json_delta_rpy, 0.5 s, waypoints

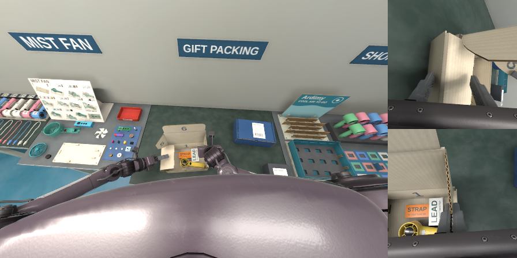R 379 -102 964, 54 0 -84, 0 -100 0, 2. L 366 150 886, 35 -73 -58, -2 -63 78, 64. Base. Head -6 60. Camera 120 -5 1639, 49 -5 -87, -10 -99 0

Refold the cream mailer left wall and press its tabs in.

{"right": {"position": {"x": -0.5, "y": 0.0, "z": 0.6}, "rotation": {"roll": 0.4, "pitch": -0.1, "yaw": 0.0}, "grip": 0.00}, "left": {"position": {"x": -0.6, "y": -12.5, "z": 1.1}, "rotation": {"roll": 3.2, "pitch": -0.3, "yaw": 0.0}, "grip": 0.45}, "base": {"forward": -0.2, "left": 0.0, "turn_left": 0.0}, "head": {"pan": 0.1, "tilt": 0.0}}
